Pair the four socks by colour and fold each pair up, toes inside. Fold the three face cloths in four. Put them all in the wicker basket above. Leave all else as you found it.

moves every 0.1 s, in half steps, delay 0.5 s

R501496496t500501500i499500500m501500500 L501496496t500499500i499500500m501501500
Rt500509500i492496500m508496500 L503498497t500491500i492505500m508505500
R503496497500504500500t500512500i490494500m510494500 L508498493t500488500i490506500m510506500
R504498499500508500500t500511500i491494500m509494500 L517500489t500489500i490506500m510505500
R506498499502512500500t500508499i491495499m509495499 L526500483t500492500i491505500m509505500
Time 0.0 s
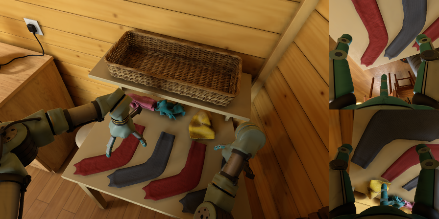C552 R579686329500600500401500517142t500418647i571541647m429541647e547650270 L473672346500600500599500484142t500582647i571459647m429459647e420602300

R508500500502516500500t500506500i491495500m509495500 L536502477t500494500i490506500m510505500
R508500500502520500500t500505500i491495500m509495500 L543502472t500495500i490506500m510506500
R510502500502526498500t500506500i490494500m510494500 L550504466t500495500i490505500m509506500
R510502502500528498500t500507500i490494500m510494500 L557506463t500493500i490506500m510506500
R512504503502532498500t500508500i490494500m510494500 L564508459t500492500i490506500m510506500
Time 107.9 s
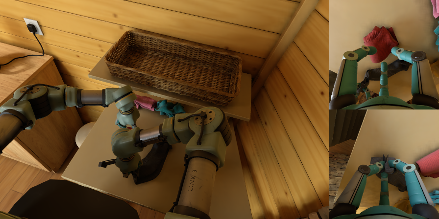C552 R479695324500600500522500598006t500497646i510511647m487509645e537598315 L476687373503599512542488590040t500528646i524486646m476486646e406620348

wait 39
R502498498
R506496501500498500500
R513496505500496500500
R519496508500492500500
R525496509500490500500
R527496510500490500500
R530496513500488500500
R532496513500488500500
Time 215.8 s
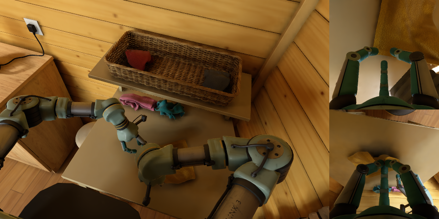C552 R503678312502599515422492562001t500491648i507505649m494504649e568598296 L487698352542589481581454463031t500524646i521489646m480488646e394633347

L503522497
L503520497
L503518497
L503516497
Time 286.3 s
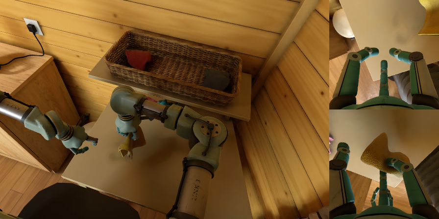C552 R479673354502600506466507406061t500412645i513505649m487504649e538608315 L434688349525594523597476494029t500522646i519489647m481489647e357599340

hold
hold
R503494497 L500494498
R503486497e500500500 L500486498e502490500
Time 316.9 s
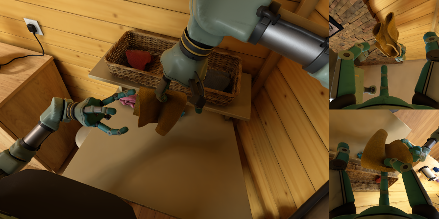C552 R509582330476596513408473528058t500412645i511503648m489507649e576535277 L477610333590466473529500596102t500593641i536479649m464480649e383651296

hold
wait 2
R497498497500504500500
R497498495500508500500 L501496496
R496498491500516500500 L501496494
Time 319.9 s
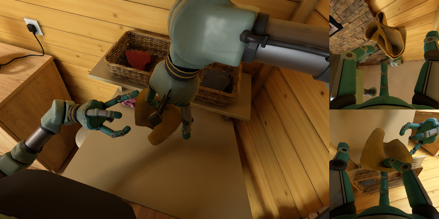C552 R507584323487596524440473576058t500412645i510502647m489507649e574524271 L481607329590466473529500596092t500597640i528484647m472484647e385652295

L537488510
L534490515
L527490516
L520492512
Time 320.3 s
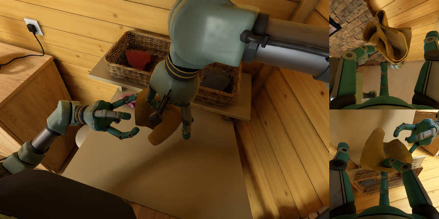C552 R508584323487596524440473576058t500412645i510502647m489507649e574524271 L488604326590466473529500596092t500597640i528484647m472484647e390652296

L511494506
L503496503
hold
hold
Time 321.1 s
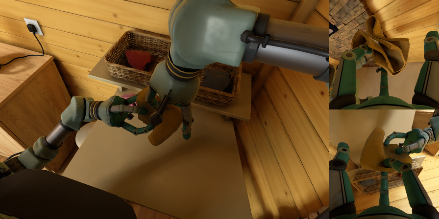C552 R508584323487596524440473576058t500412645i510502647m489507649e574524271 L498602329590466473529500596092t500597640i528483647m472484647e399651300

Lt500480507i495503500m505503500
Li495503500
Lt500485501i495503500m505503500
Lt500484500i495503500m505503500
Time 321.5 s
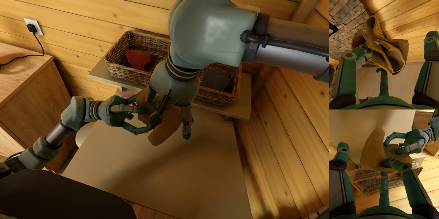C552 R508584323487596524440473576058t500412645i510502647m489507649e574524271 L498602329590466473529500596092t500597640i528483647m472484647e399651300

Lt500485500i495503500m505503500
Lt500487500i495503500m505503500
Lt500490500i495503500m505503500
Lt500492500i495503500m505503500
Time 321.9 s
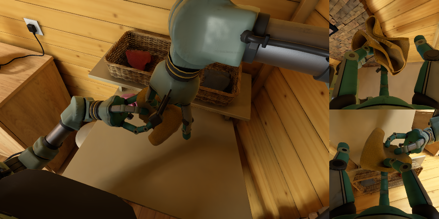C552 R508584323487596524440473576058t500412645i510502647m489507649e574524271 L498602329590466473529500596072t500577647i524486647m476486647e399651300

Lt500494500i495503500m505503500
Lt500495500i494503500m505503500
Lt500495500i494503500m505503500
Lt500495500i494503499m505503499
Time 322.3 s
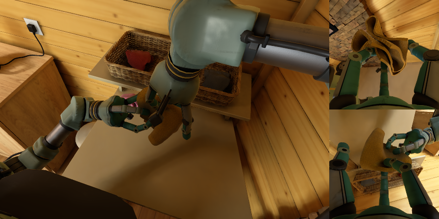C552 R508584323487596524440473576058t500412645i510502647m489507649e574524271 L498602329590466473529500596050t500558647i518490647m482490647e399651300

Lt500495500i494503499m506503499
Lt500495500i495503500m505503500
Lt500495500i495503500m504502500
Lt500495500i495503500m505503500
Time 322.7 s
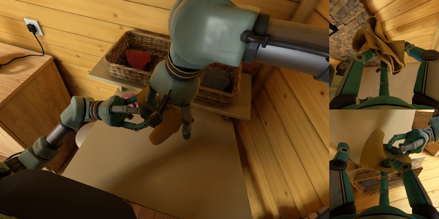C552 R508584323487596524440473576058t500412645i510502647m489507649e574524271 L498602329590466473529500596036t500550647i512493647m488493647e399651300

Lt500495500i494503499m506503499
Lt500495500m507503499
Lt500495500
Lt500495500
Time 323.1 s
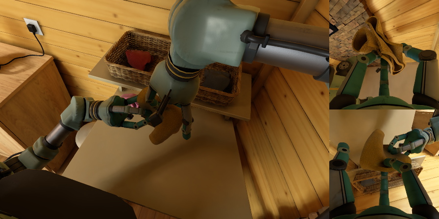C552 R508584323487596524440473576058t500412645i510502647m489507649e574524271 L498602329590466473529500596024t500544647i507496648m493496647e399651300

Lt500495500
Lt500495500
Lt500494500
Lt500494500
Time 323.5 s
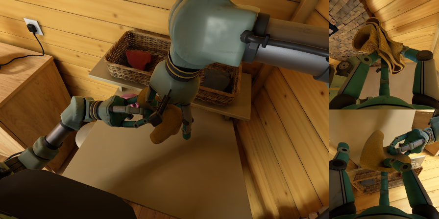C552 R508584323487596524440473576058t500412645i510502647m489507649e574524271 L498602329590466473529500596018t500538647i506498649m494498649e399651300

Lt500494500
Lt500494500
Lt500494499
Lt500493499
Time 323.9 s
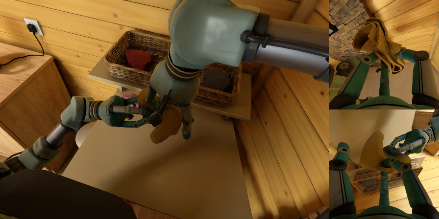C552 R508584323487596524440473576058t500412645i510502647m489507649e574524271 L498602329590466473529500596014t500532647i506499649m494498649e399651300

Lt500493499
hold
Lt500486494i478512485m522512485
Lt500474485i464520467m536520467
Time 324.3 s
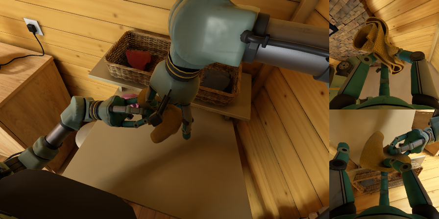C552 R508584323487596524440473576058t500412645i510502647m489507649e574524271 L498602329590466473529500596010t500525647i506498649m494498650e399651300

Lt500465477i457524450m544525450
hold
Lm543523451
Li458523452
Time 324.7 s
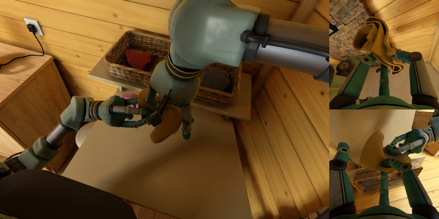C552 R508584323487596524440473576058t500412645i510502647m489507649e574524271 L498602329590466473529500596008t500522647i506497650m494497650e399651300

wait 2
R498498502501500506500 L493494503503500507500
R497498505503500513500 L486490509503500513500
R496498511508500522500 L478486516508500522500
R493498513509500526500 L475484519509500526500
R493500515510500531500 L471482520510500531500
R493502515511500533500 L469480522509498533500
R492504517511500535500 L468478524511498535500e438426581
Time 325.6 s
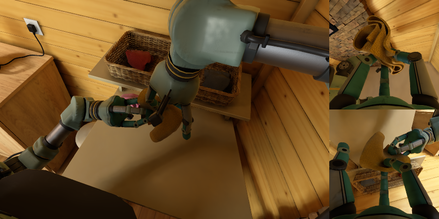C552 R508584323487596524440473576058t500412645i510502647m489507649e574524271 L497602329590467473529500596003t500520646i505499648m495499649e398651301

R490504516511500535500 L468478524511500535500
R488504516511500535500 L470478524511500533500
R488504516511500533500 L471480522510500531500
R489504514510500529500 L475482519508500528500
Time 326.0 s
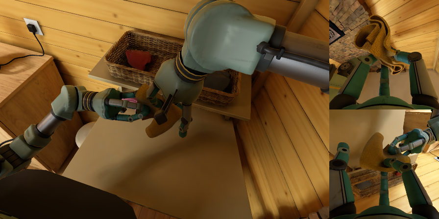C552 R506585326474592528445462574058t500412645i510502647m489507649e579531269 L494600332594481471529499596003t500520646i505499648m495499649e391645310

R489504512507500524500 L479486514507500524500
R492502507505500515500 L486490507505500515500
L491494502
L496496499502500502500
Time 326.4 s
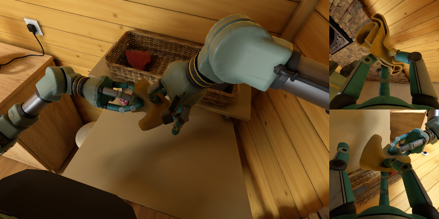C552 R505585329456584533454448572058t500412645i510502647m489507649e585542266 L489598336596501471529500596003t500520646i505499648m495499649e381633322

hold
hold
Rt500511503i514513501m486507500
Rt500529503i549533495m452527494
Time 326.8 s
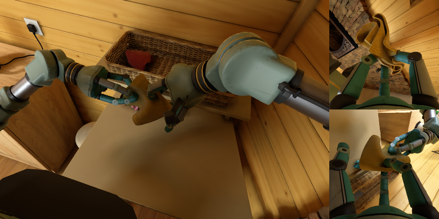C552 R503586332445575537462438569058t500412645i510502647m489507648e588549264 L486596340595516472529500596003t500520646i505499648m495499648e376623330

Rt500518501i562540488m439535488
Rt500500499i544526495m456525495
Rt500487498i520511499m479512499
Ri504501504m496502504
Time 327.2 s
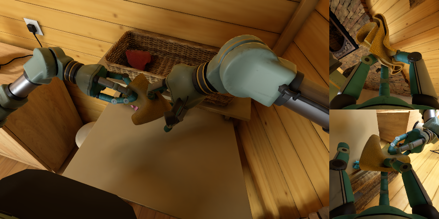C552 R503586332444574537463438569058t500412645i510502647m489507648e589550264 L486596340594517472529500596003t500520646i505499648m495499648e376622330

hold
Rt500498500
hold
Ri499499500m501500500
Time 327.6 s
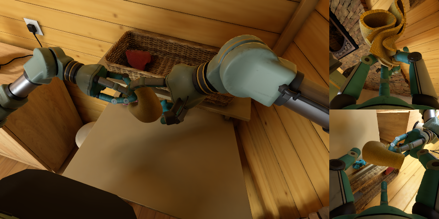C552 R503586332444574537463438569128t500432647i564538643m436537643e589550264 L486596340594517472529500596003t500520646i505499648m495499648e376622330

hold
hold
hold
hold
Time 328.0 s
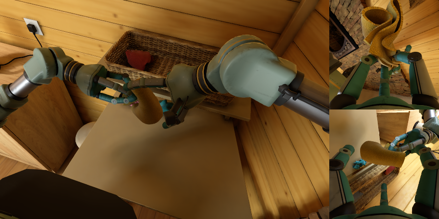C552 R503586332444574537463438569141t500422646i569540646m431539646e589550264 L486596340594517472529500596003t500520646i505499648m495499648e376622330

hold
L492498500
L487500501
L480502506
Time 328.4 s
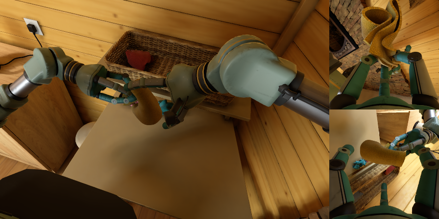C552 R503586332444574537463438569140t500422646i567539646m433539647e589550264 L486596340594517472529500596003t500520646i505499648m495499648e376622330

L476502507
L470502508
L467504509
L467504509
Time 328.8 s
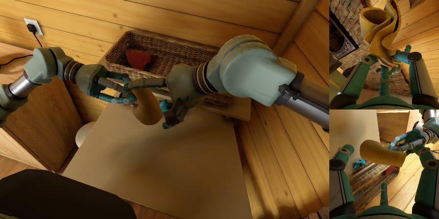C552 R503586332444574537463438569140t500422646i567539646m433539647e589550264 L486596340594517472529500596003t500520646i505499648m495499648e376622330

L469504512
R498498498500498498500 L471502510
L476500509
R500498498501496496500 L482498508502502502500
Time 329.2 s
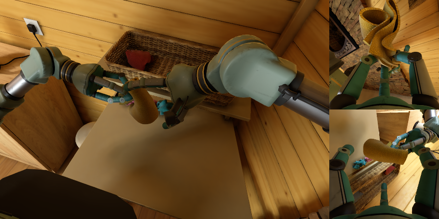C552 R503586332444574537463438569140t500422646i567539646m433539647e589550264 L482597341594517472529500596003t500520646i505499648m495499648e373622329

R503498497501494494500 L486498507
R503498497502492490500 L488496508505504505500
R505500497503490488500 L488496508507504508500
R505500497503488488500 L490494508510506512500
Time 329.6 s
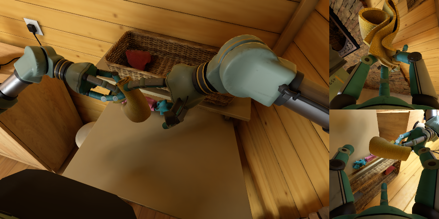C552 R503586332444574537463438569140t500422646i567539646m433539647e588550264 L477598343594517472529500596003t500520646i505499648m495499648e369622327

R505500495503488486500 L490494508513508515500
R505500495503486486500 L490494508517510518500
R505500495503486484500 L490494508516512520500
L493494505513508515500
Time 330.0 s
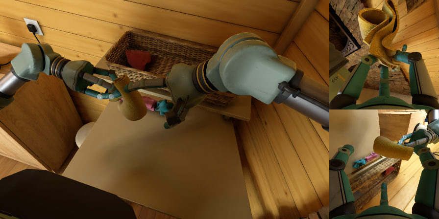C552 R503587332445576536459438567140t500422646i567539646m433539647e588549265 L474598345594519471530499595003t500520646i505499648m495499648e368620328

R501498496501494494500
hold
hold
hold
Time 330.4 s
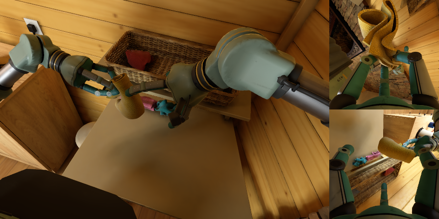C552 R504587331448579533450441563140t500422646i567539646m433539647e587548266 L473598347591528469534495594003t500519646i504499648m495499649e367615331

R503500497503496495500 L498496502507506508500
R505500497504490489500 L495494505515510517500
R507502495504484482500 L494492509521514525500t500468479
R507500495504482482500 L494492509525516528500
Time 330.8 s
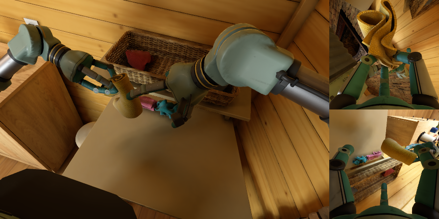C552 R505587331451581531444443560140t500422646i567539646m433539647e587547267 L472597347588536467538493592003t500519646i504499648m495499649e368610334

R507500495504482480500 L494492509524518530500
R507500495504482480500 L494492507526520532500
R508500493504482480500e489484512 L494492509526520532500
R510502494504484482500e490484510 L494490507528520533500
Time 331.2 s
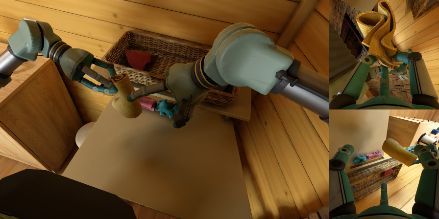C552 R505588331453582531440444557140t500422646i567539646m433539647e587547267 L471597348584542466541491591003t500519646i504499648m495499649e369608336

R510502494504484482500 L494492507527518535500
R507500495504484482500 L494490507529520535500
R505500495504484482500 L496492507529520535500
R505500495503484484500 L497492505530520533500
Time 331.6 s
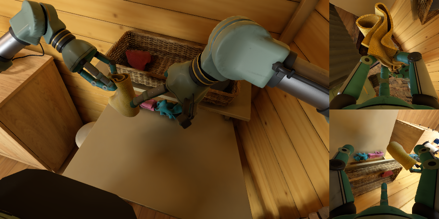C552 R507588331459587528429450549140t500422646i567539646m433539647e585545269 L470597350572560465552487584003t500519645i504499648m495499649e372597342

R505502495503486484500 L497492505528518533500
R505500495503486486500 L497492505528518533500
R505500497503488486500 L497492505526518532500
R505500497503490488500 L497494503526518530500
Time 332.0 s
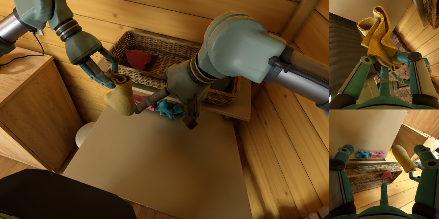C552 R509589330465590527420457541140t500422646i567539646m433539647e584542270 L469597352555577469564486576003t500519645i504499648m495499649e378585347

R503500497502492490500 L497494503524518530500
R503500497504492493500 L497494503523516527500
R501498496503494495500 L497494503521516527500
L498496502519514525500
